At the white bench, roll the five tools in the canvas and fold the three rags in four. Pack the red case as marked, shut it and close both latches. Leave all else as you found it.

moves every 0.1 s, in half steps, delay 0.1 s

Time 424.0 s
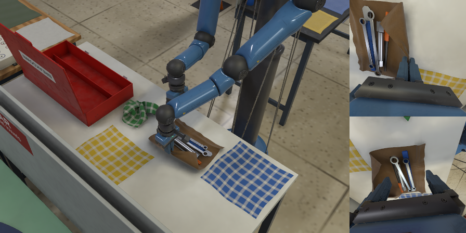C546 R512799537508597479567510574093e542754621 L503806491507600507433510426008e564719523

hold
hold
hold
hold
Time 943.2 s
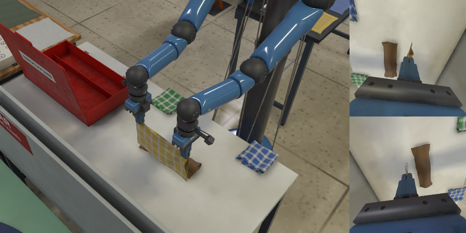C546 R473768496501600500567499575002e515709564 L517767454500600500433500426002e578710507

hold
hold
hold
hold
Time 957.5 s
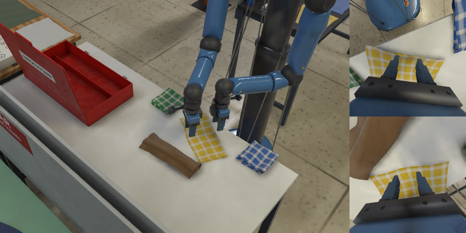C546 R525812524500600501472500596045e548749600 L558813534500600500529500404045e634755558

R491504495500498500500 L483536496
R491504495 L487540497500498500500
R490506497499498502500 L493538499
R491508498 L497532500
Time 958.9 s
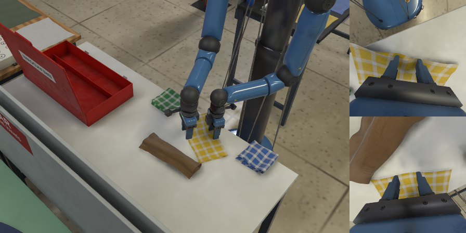C546 R522814522500600499470501595045e546748599 L554826533500600500530500405045e629755557

L500502500
hold
L502502501
L502504501
hold
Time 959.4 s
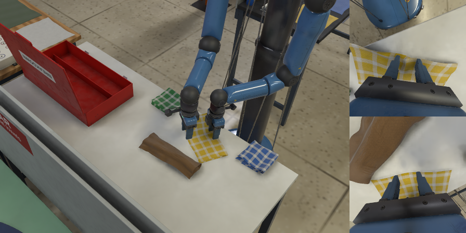C546 R522814522500600499470501595045e546748599 L554826533500600500530500405040e629755557

L500504500500500500495
hold
L502504501500500500494
hold
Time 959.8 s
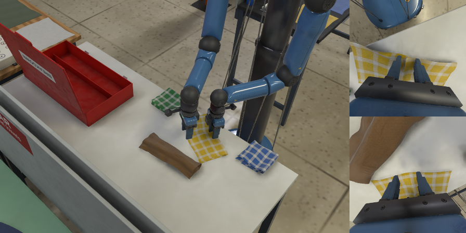C546 R522814522500600499470501595045e546748599 L554826533500600500530500405035e629755557

L502504501501500498495
hold
L503504500500500500494
hold
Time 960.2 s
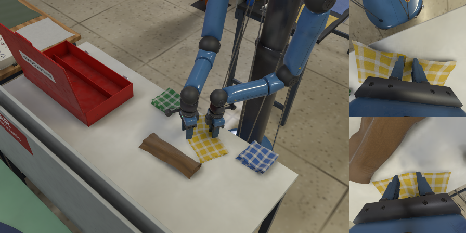C546 R522814522500600499470501595045e546748599 L554826533500600500530500405025e629755557

L502504501500500500494
hold
L500504500501500498495
hold
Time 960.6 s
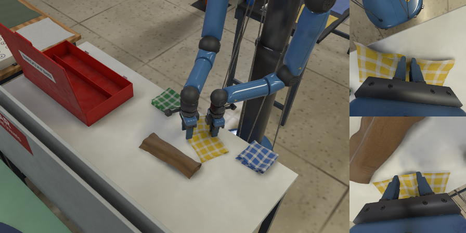C546 R522814522500600499470501595045e546748599 L554826533500600500530500405015e629755557

L502504501500500500496
hold
hold
L503506500
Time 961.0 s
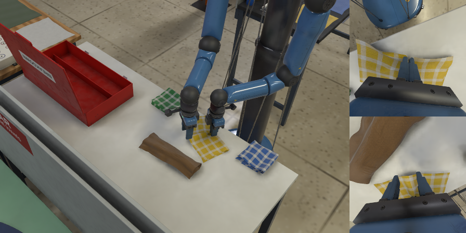C546 R522814522500600499470501595045e546748599 L554826533500600500530500405005e629755557

hold
L502504501
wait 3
L502506501
hold
hold
L503504500
hold
hold
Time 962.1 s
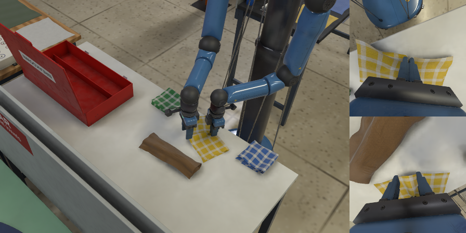C546 R522814522500600499470501595045e546748599 L554826533500600500530500405004e629755557

L502506501
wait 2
L502504501
hold
L502506501
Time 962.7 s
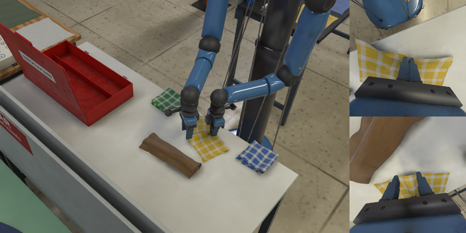C546 R522814522500600499470501595045e546748599 L554826533500600500530500405004e629755557

hold
hold
hold
L502504501
hold
L502506501
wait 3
L502504501
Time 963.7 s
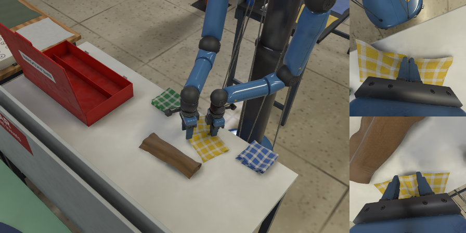C546 R522814522500600499470501595045e546748599 L554826533500600500530500405004e629755557

hold
hold
L502506501
hold
hold
hold
L502504501
hold
L502506501
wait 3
L502504501
hold
L502506501
hold
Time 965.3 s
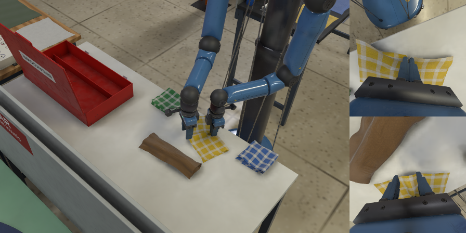C546 R522814522500600499470501595045e546748599 L554826533500600500530500405004e629755557

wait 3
L502504501
hold
hold
L502506501
hold
hold
L501500498499500504500
L503498500497500510500
L503492500496500517495
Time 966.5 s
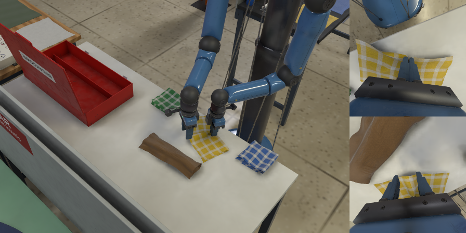C546 R522814522500600499470501595045e546748599 L554826533497600499530500405004e630755557

L503486500494500521500
L503486502493500522500
L502486501494500521500
L500488500495500516500
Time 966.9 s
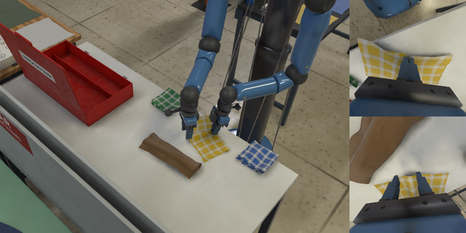C546 R522814522500600499470501595045e546748599 L555824533482598494530500405003e639755560

L500492500497500513500
L500496500498500509500
hold
hold
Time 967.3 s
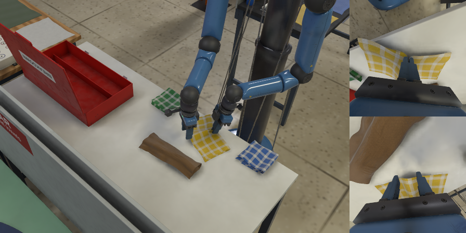C546 R522814522500600499470501595045e546748599 L555822533474596492530501405003e645755562

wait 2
R506504502
R515510504501498498496
R523514506
R526518506500498500495
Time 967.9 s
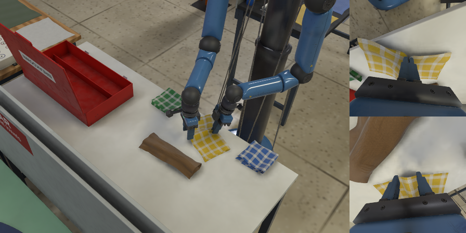C546 R524816523501600500469500595045e547748599 L555822533474596492530500405003e645755562

R523520506
R519522505500498500500
R513526503
R506530502
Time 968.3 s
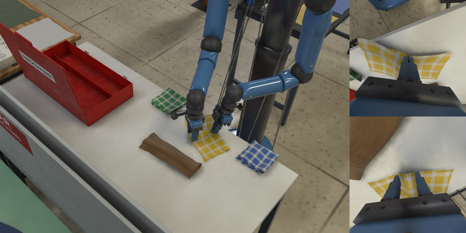C546 R529821524500600500468500595040e549749600 L555822533474596492530500405003e645755562

R503526500
R503518500
R502508501
hold
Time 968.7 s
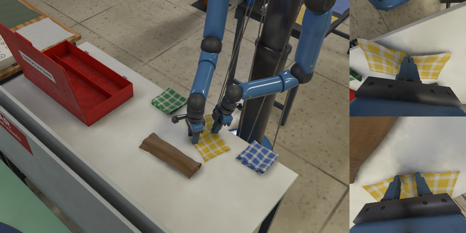C546 R530826524500600500468500595040e549749600 L555822533474596492530500405003e645755562

hold
hold
R500500500
hold
R498500499
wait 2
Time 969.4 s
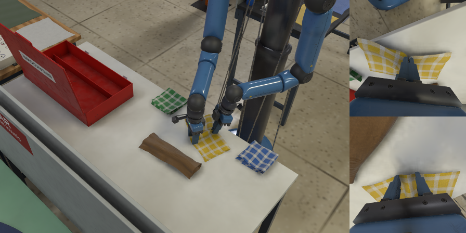C546 R530826524500600500468500595040e549749600 L555822533474596492530500405003e645755562

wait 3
R500502500
hold
R500502500
R500504500
R500504500500500500492
hold
hold
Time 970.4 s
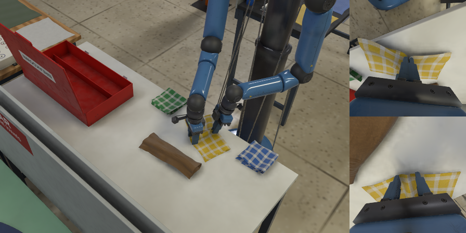C546 R530826524500600500468500595040e549749599 L555822533474596492530500405003e645755562

R500506500500500500504
hold
R500504503
R500504503500500500497
hold
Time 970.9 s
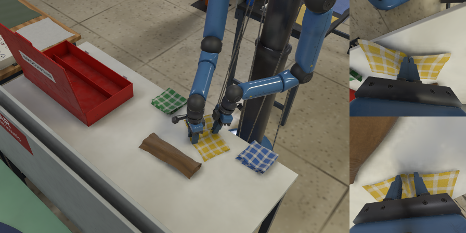C546 R530826524500600500468500595033e549749599 L555822533474596492530500405003e645755562

hold
R499506502500500500495
hold
hold
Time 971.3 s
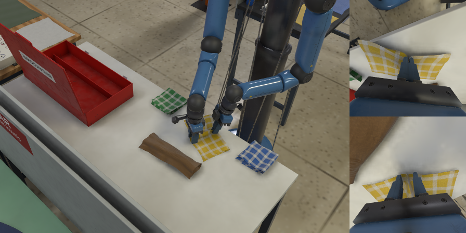C546 R530826524500600500468500595029e549749599 L555822533474596492530500405003e645755562

R500506500500500500495
hold
R500504503
hold
R499506502502500501495
